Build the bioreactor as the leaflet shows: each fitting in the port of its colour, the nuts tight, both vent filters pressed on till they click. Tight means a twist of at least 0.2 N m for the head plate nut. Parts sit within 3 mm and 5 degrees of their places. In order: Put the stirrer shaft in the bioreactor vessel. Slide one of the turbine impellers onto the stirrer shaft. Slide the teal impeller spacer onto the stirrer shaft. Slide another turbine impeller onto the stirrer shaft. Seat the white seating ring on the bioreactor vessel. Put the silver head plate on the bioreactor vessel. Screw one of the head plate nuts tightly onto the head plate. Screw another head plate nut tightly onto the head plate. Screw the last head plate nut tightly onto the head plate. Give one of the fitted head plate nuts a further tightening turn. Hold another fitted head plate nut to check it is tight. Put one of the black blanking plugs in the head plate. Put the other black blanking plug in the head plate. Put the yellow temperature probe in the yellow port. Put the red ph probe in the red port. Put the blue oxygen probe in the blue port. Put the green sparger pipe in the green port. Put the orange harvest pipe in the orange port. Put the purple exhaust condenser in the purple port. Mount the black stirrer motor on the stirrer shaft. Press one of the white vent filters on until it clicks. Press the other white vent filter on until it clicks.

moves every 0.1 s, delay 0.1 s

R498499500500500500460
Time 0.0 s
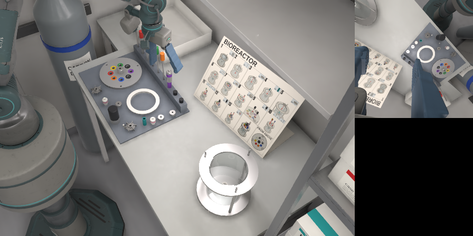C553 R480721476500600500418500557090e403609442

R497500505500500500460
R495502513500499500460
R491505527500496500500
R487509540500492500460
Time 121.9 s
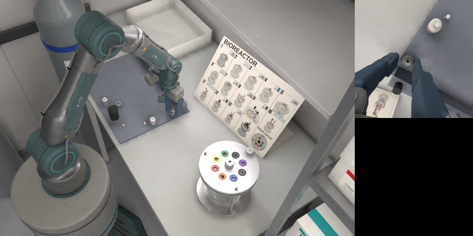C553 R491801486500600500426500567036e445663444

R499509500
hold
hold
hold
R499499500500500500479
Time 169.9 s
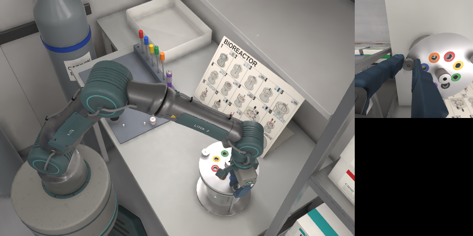C553 R544758377499600500486500599024e456660392

R505499499500558499500
R504499498500558499500
R504499497500557499500
R503499496499557499500
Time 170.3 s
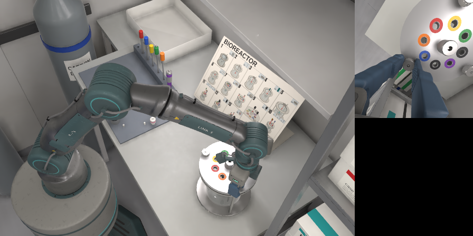C553 R547758376499600501562500578024e458661392

R502499495499556499500
R501499496499547499500
R500499497500534500500
R499499498500518500500
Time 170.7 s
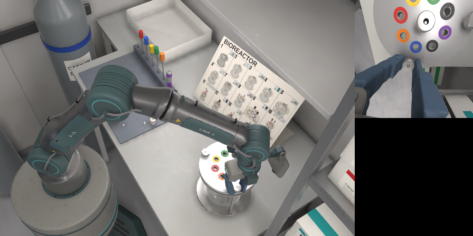C553 R548758374500600501598500519024e459662391

R499499499500507500500
hold
hold
R500499501500491500510
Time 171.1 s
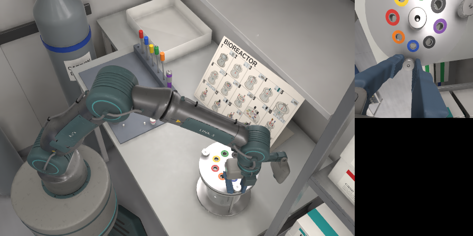C553 R548758374500600501600500508024e459662391

R500499503500481500507
R499499505500463500500
R496499505500449500500
R494498505500441500500
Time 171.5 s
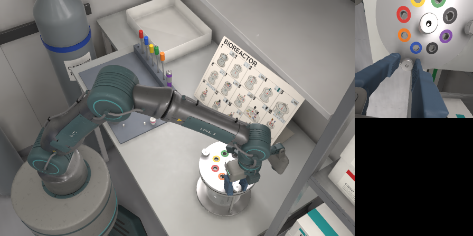C553 R548758375500600501590500543031e459663391

R493498505500439500500
R492499504500439500500
R491499502500439500500
R490498500501440500500
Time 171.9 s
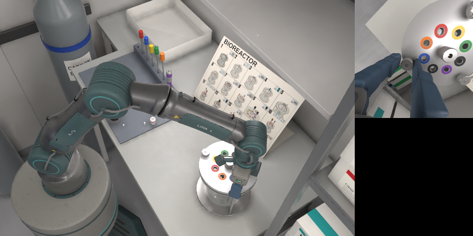C553 R546758377500600500528500596031e458661392

R491498499501439500500
R491499497500439500500
R492499496500439500500
R493498495500440500500
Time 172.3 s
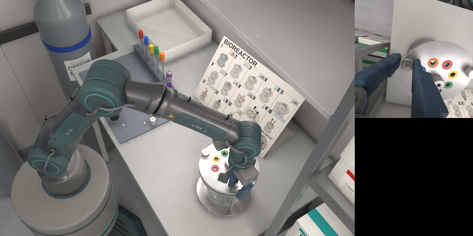C553 R543758377501600500446500584031e455659392

R494499494500440500500
R496499493500440500500
R497498492500439500500
R499498491500439500500
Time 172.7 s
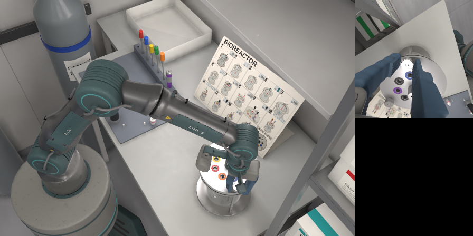C553 R541758374501600500401501515031e454658391

R500498492499439500500
R502499493499440500500
R503499494500441500500
R503499496500449500500
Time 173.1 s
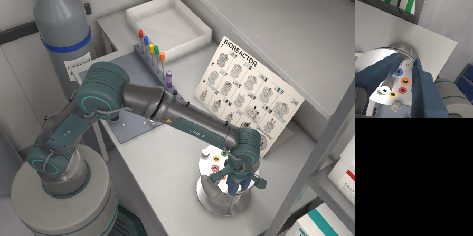C553 R542758371500600500423501436031e454659390

R503499497500461499500
R501498499500478499500
R500498500500491500500
R499498500
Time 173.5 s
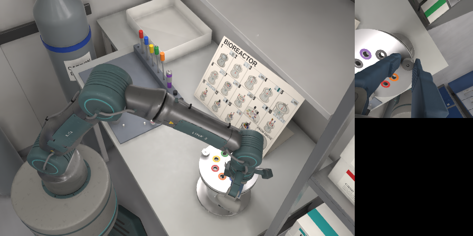C553 R543758370501600501461501408031e456660389

hold
hold
R497499501500513500483
R496499502500527500500
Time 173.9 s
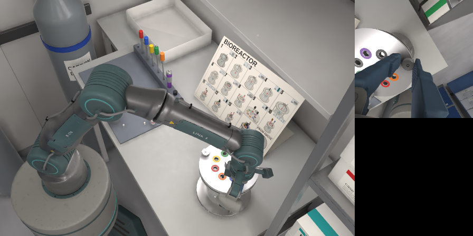C553 R543758370500600501461501408031e456660390

R495499504500543499500
R495499505500553499500
R495498505500559500500
R496498506501560500500
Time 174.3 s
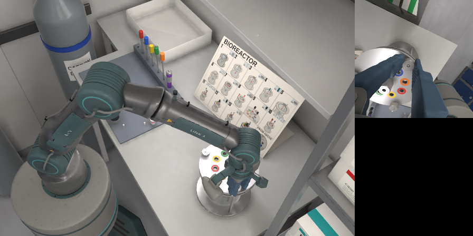C553 R542758372501600500414501449024e454659390

R497498507501560500500
R498498507501560500500
R500498506501560500500
R501498506500560500500
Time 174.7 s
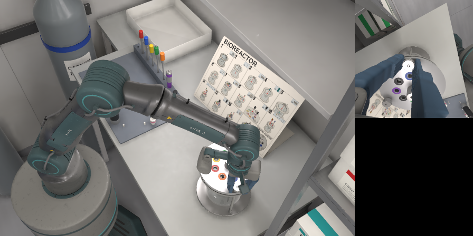C553 R542758374500600500405500530024e454659391

R502498505500561499500
R503498505500561499500
R504498503501560499500
R504498502501560499500
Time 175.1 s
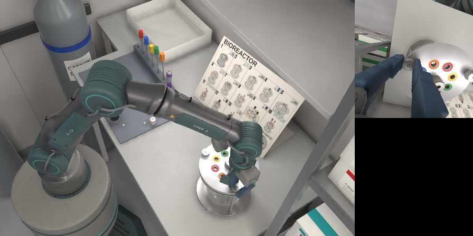C553 R544758376500600499460500592024e455660392

R505498501500560499500
R505498499500560499500
R504498498500560499500
R504498497500561499500
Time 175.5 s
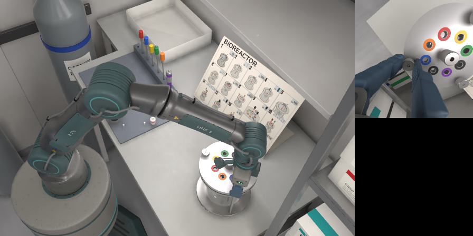C553 R546758376499600500541500591024e457661392

R503498496499561499500
R502498495499559499500
R501498496499548500500
R500498497500535500500
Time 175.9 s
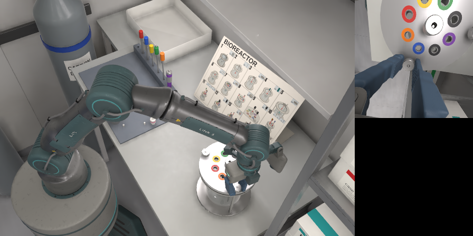C553 R548758374500600501595500531024e459662391

R499498498500519500500
hold
hold
hold
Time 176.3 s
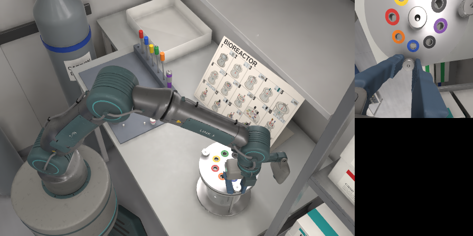C553 R548758374500600501600500508024e459663390

R499498501500491500510
R500498503500480500507
R499498505500463499500
R497498506500449500500
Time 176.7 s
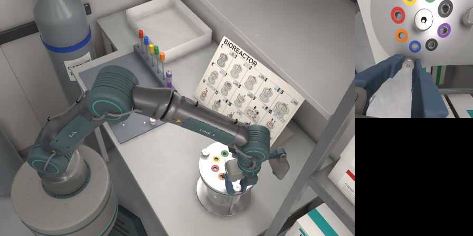C553 R548758375500600501597500526030e459663391

R494498505500441500500
R493498505500440500500
R492498504500439500500
R491498503500439500500
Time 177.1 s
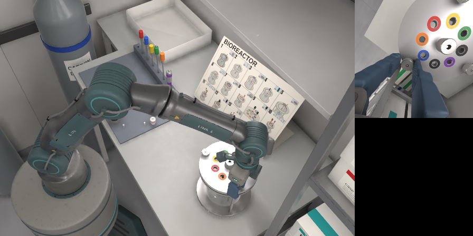C553 R546758377500600500548500588031e458661392

R491499500500439500500
R491499498500440500500
R491499497500440500500
R492498496500439500500
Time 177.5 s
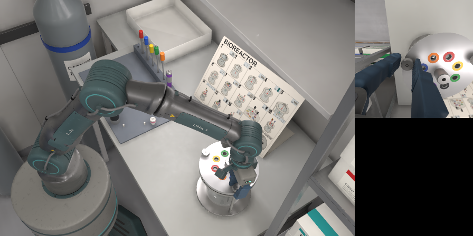C553 R543758377501600500465500594031e455660392

R493499495500439501500
R494499493500440501500
R496499493500440500500
R497498492500439500500
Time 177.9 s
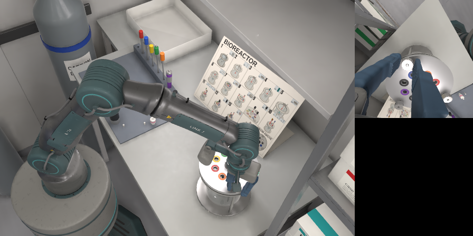C553 R541758375500600500407500536031e454659392

R498498492500439500500
R500498492500440500500
R502499493500440500500
R503499494499441500500
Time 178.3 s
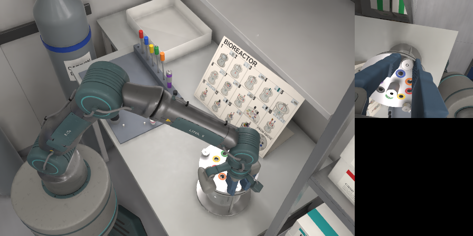C553 R541758372501600501411501454031e454659390

R503499496499449500500
R503498498500460499500
R502498499500477499500
hold
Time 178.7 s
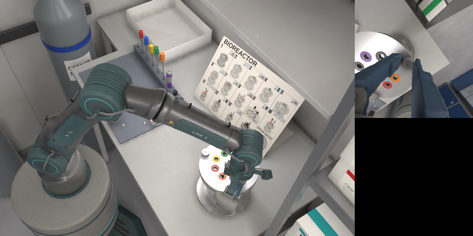C553 R543758371501600501459501409031e455660390

R499499500500499500500
R498499500
hold
R498499500500507500483
R497498501500519500500
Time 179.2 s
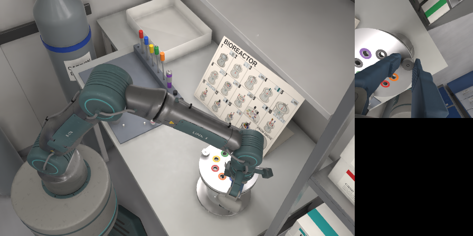C553 R543758370500600500461501408031e456660390

R496498503500534500500
R494498504500548499500
R494498505500557499500
R495498506500560500500
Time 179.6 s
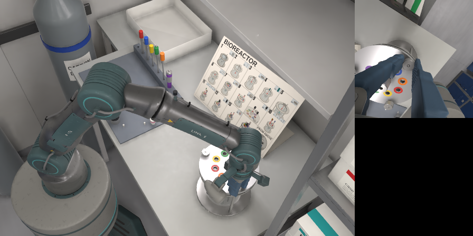C553 R542758372501600500420501440024e455659390

R496498506501560500500
R498498507501560500500
R499498507501560500500
R500498506501560499500
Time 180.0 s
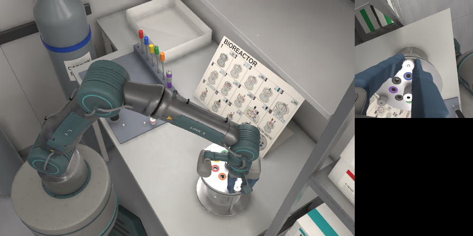C553 R542758374500600499402500520024e454659391

R501498506501560499500
R503498505501560499500
R503498504501560499500
R504498503500560499500
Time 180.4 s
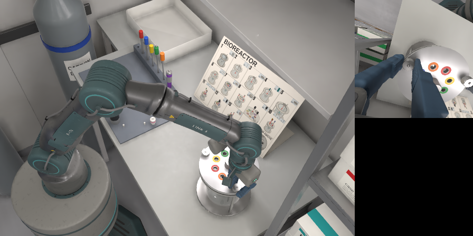C553 R543758376500600500450500586024e455659392

R505498501500561499500
R505498500500561499500
R505498499500560499500
R504498497500560499500
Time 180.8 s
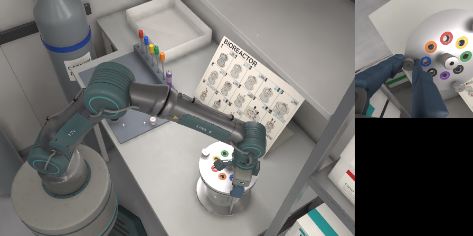C553 R546758376499600500532500595024e457661392

R503497496500561499500
R502497495500561499500
R501497495499554500500
R500497496499542500500
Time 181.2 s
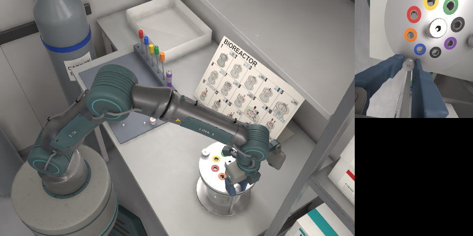C553 R548758375500600501592500539024e459662391

R499497498499526500500
R499497499500512500500
hold
hold
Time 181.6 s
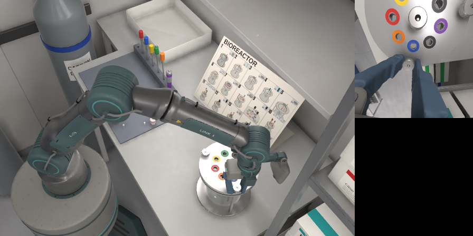C553 R548758374500600501600500508024e459662391

R499497501500491500510
R500497503500481500507
R499497505500464500500
R497498506500449500500
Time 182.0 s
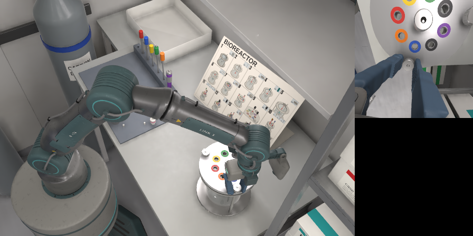C553 R548758375500600501597500525031e459662391

R494499505500440500500
R493499505500439500500
R492498504500439500500
R491499502500439500500
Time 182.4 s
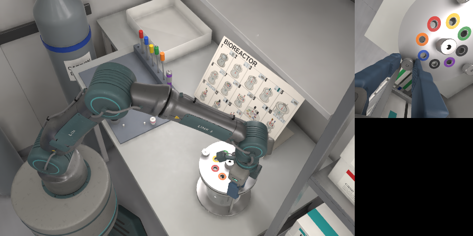C553 R546758377500600500548500588031e458661392

R491499500500440500500
R491499499500440500500
R491498497500439501500
R492498496500439501500
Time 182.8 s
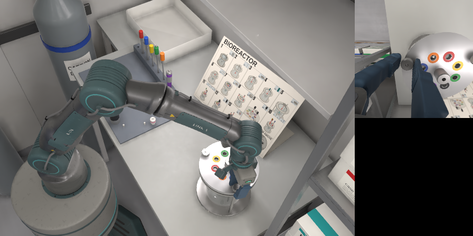C553 R543758377501600500465501594031e455660392

R493499494500440501500
R494499494500440500500
R495498493500439500500
R497498492500439500500
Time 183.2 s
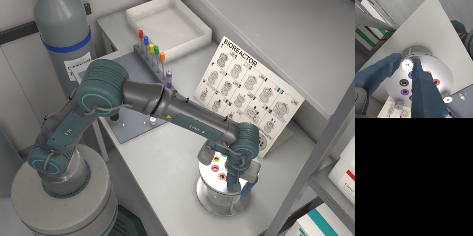C553 R541758375501600500407501536031e454659392

R499499492500440500500
R500499492500440500500
R502498493500439500500
R503498494500441500500
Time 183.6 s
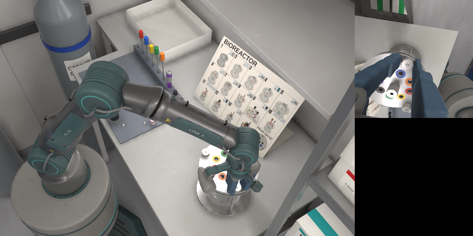C553 R541758372501600500411501454031e454659390

R503499496500449500500
R503499497500460500500
R502498499499477499500
hold
